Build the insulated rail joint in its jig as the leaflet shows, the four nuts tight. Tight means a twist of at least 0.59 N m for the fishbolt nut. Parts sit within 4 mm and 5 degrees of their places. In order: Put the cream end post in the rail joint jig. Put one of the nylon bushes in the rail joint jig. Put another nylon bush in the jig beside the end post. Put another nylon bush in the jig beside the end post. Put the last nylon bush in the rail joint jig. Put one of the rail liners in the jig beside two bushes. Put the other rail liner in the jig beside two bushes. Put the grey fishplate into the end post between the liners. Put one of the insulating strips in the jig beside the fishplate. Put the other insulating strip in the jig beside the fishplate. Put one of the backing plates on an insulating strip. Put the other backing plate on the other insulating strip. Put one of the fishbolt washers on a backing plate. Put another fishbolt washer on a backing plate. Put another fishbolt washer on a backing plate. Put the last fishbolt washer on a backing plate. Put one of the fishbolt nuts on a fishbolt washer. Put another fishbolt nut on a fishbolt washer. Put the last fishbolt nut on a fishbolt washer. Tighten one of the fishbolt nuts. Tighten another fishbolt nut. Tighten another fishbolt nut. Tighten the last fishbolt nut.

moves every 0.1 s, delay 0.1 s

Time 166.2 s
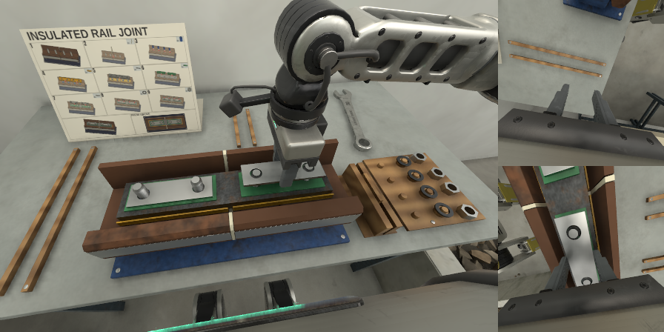C552 R511573303500600500486500599046e582525310 L378554280500600500514499401044e367527215 E492553

R500511500
R500506500
R500502500500500500510
R500500500
hold
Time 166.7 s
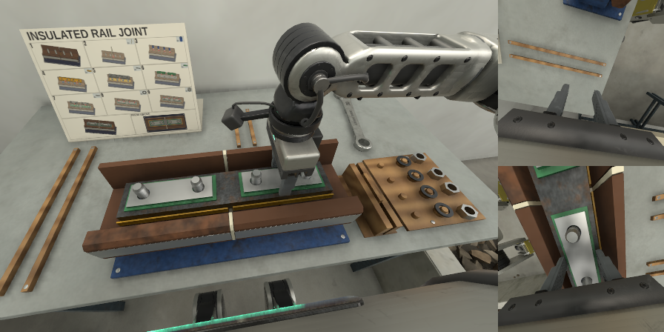C552 R511577303500600500486500599056e583528310 L378554280500600500514500401044e367527215 E492553

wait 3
R500492500
R501481500
R503468500
R506461500500501500500
R515471501500506500500
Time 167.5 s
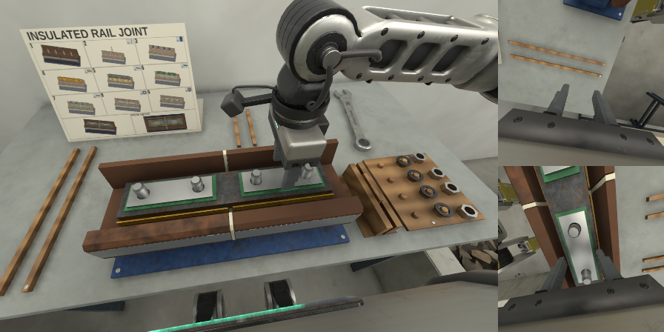C552 R512569303500600500486500599056e583524310 L378554280500600499514499401044e367527215 E492553

R524485502500512500495
R533496503500516500500
R538502503500518500500
R540504502500519500500
R541504503500519500500
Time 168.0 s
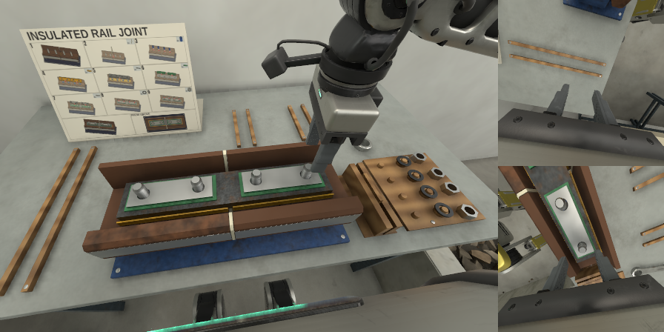C552 R526561304500600500508500600051e597521301 L378554280500600500514499401044e367527215 E492553

R540504503500519500500
R540504503500518500500
R540505503500518499500
R541506502500519499500
R541509501500519500500
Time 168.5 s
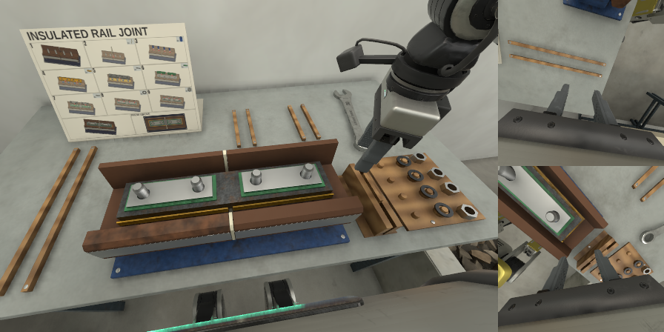C552 R548563306500600500543500590051e615524281 L378554280500600500514500401044e367527215 E492553

R540512499500518500500
R541516497500518500500
R541520496500519500500
R541523495500519499500
R541524495500518499500e506499460
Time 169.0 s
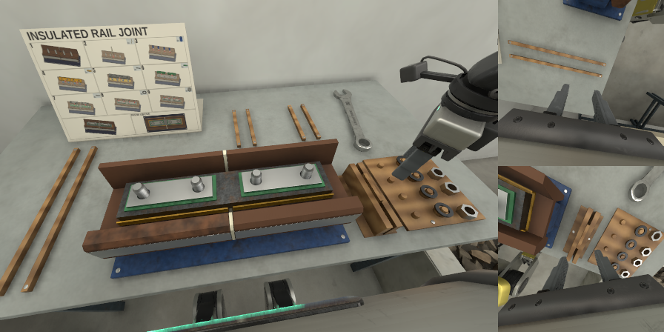C552 R571571305499600500572501569051e624525256 L378554280500600500514499401044e367527215 E492553

R541525494500518500500e503500463
R542525494500518500500
R542525494500518500500
R541525493500518500500
R538524494500518499500
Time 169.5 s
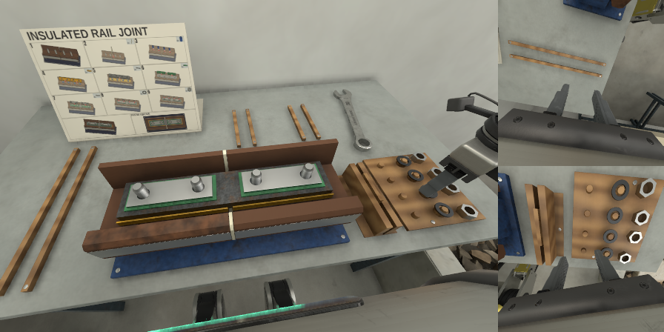C552 R594585302499600500591501540051e625524237 L378554280500600500514500401044e367527215 E492553

R535522495500516499500
R526516496500511500500
R517509497500507500500
R508504499501504500500
hold
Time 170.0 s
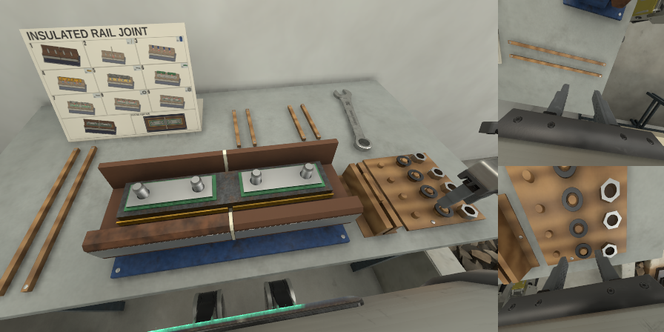C552 R610595299499600500599501516051e624522231 L378554280500600500514499401044e367526215 E492553

hold
hold
hold
hold
R500505500e500504503
R500510499499500499500e501504502
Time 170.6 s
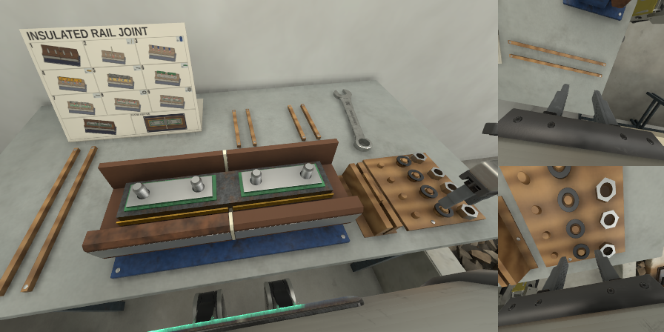C552 R611595299499600501599501515051e624522230 L378554280500600500514499401044e367526215 E492553

R500514499
R499516499
R500514499
R500510500
R500505500
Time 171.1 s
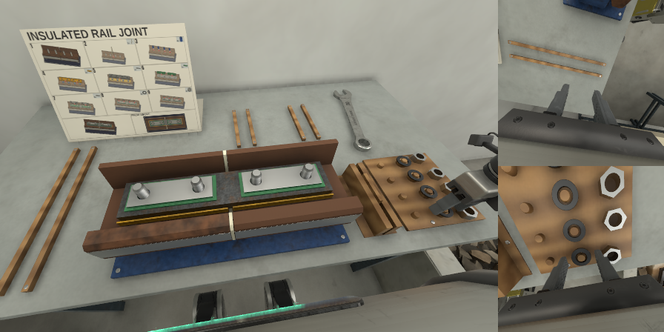C552 R611603299500600500599500515051e625523233 L378554280500600500514499401044e367527215 E492553

R500502500
hold
R500500500500500500460
R500500500500500500460
R500500500500500500461
hold
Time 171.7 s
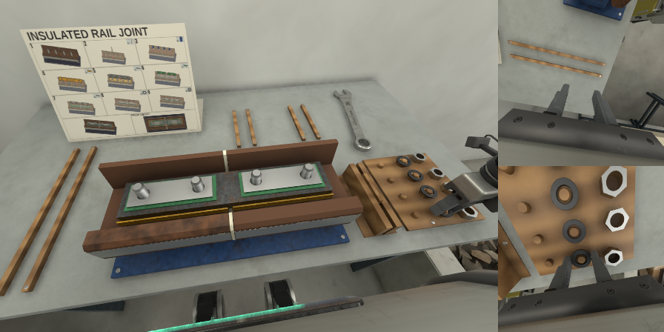C552 R611604299500600500599500515036e625523233 L378554280500600500514499401044e367527215 E492553

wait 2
R500492500
R499482500
R492471501
R483463502
R471465504
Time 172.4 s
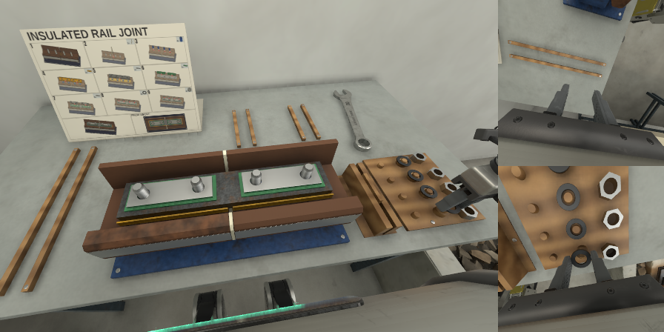C552 R609597299500600500599500515036e625522231 L378554280500600500514500401044e367527215 E492553

R460471506e502507517
R454475507
R453475507
R453475507
R453476507
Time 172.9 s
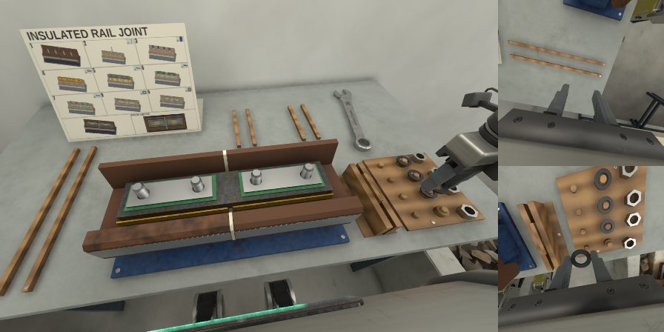C552 R588580302501600500599499515036e625524240 L378554280500600499514499401044e367527215 E492553

R452477506
R452477506
R451480504
R449485502
R448490499e475495553
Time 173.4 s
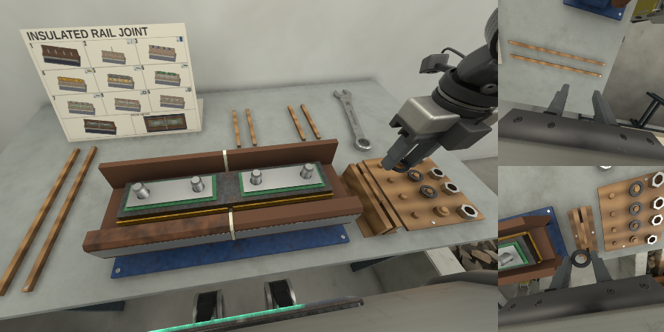C552 R562567305501600500599499515036e621525267 L378554280500600500514500401044e367527215 E492553

R447494497e470492552
R447497495
R447500494
R447501493
R447500493
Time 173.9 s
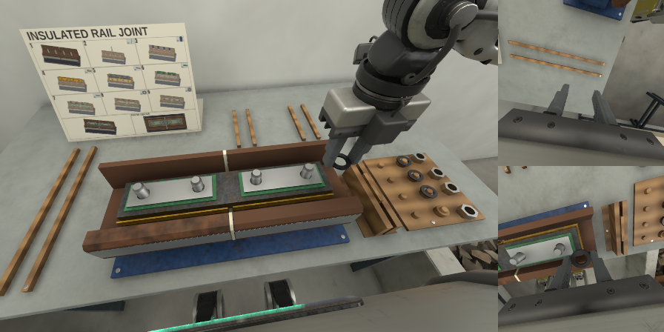C552 R533564303501600500599499515036e603522295 L378554280500600500514499401044e367527215 E492553

R447500494
R446500494
R446500493
R447500493e446493517
R447500493e445491511
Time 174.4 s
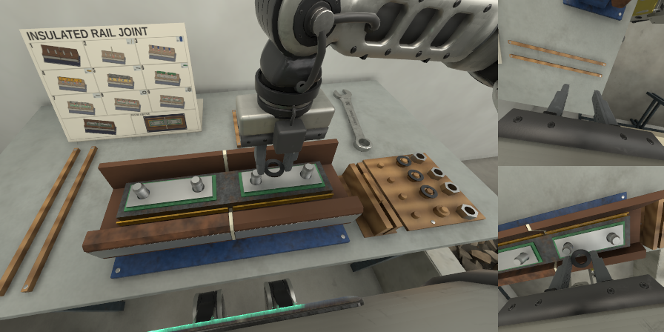C552 R504564299501600500599499515036e573520313 L378554280500600499514499401044e367526215 E492553

R447500494e447495507
R447500494
R447500494
R447501494
R447502496
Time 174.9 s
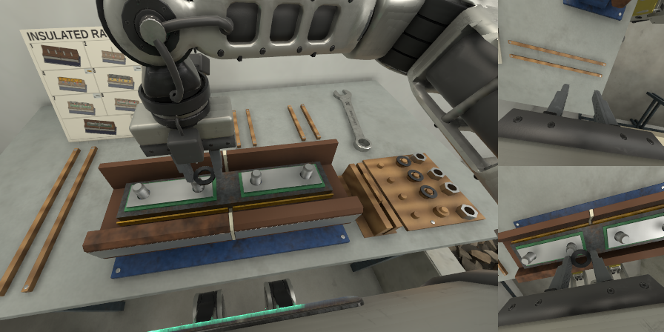C552 R474565295501600499599499515036e543517316 L378554280500600500514500401044e367527215 E492553

R450503497
R456503498501500501500
R468502499
R479501500
R490501501
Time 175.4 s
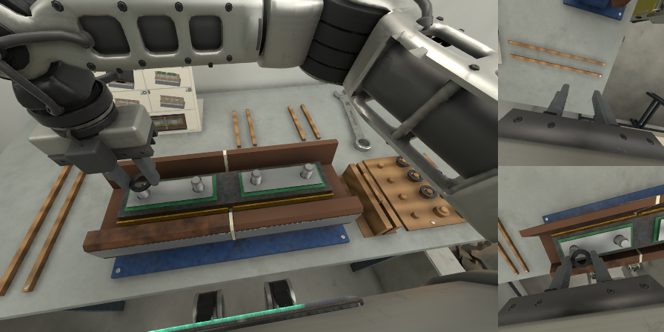C552 R450566293501600500599499515036e520517309 L378554280500600499514499401044e367527215 E492553

hold
hold
hold
R501505501
R501510501
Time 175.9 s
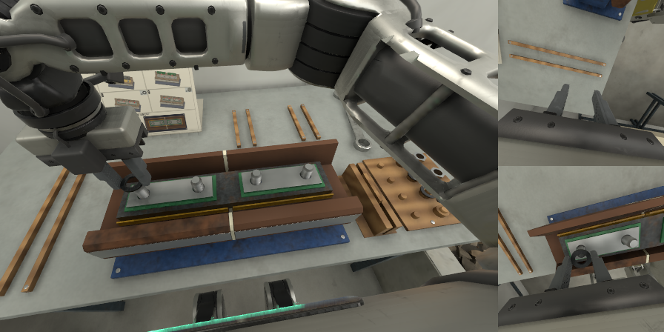C552 R447566293500600500599500515036e517517308 L378554280500600500514499401044e367527215 E492553

R501514501
R500516500
R500515500
R500512500
R500507500
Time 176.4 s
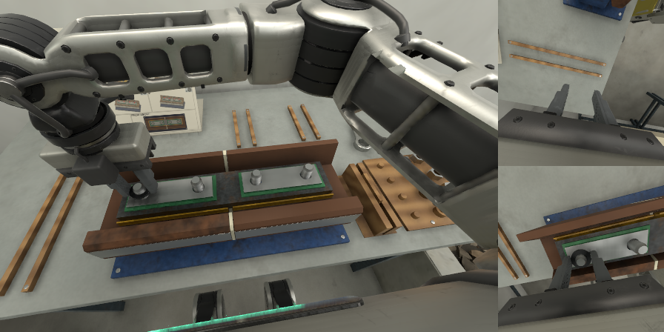C552 R447574293500600500599500515036e518521309 L378554280500600500514499401044e367527215 E492553

R500503500499500500510
R500501500
R500500500500500500500
R500500500
hold
hold
